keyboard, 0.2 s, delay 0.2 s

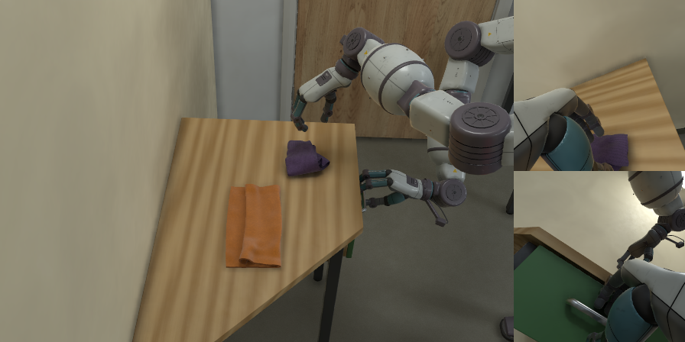R 305 1320 1220, -88 47 5, -47 -88 3, 40, tips 21 28 153, 30 89 154, 6 89 155. L 156 1114 1317, -1 100 -1, 94 1 35, 46, tips 21 -25 154, 30 -91 155, 6 -91 155. Base. Camera 2010, 0 71 71, 100 0 0

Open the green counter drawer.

R> z2 L> a1 f1 s10 e8
